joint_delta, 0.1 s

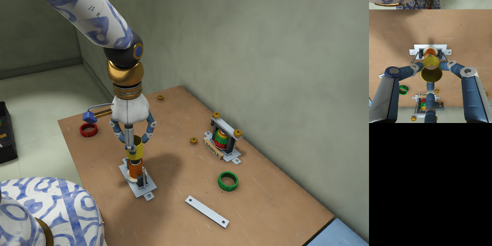R joints -8 10 18 130 -5 41 -32, 361 135 995, 0 0 -100, 49 87 0, 39, tips 0 -26 146, 25 15 146, -24 14 146. Torso joints 582. Base. Camera 207 -292 1430, 45 63 -64, 84 -54 6

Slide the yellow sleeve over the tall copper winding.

R498514498505494482503485t500509497i490494496m511494496 B500500500
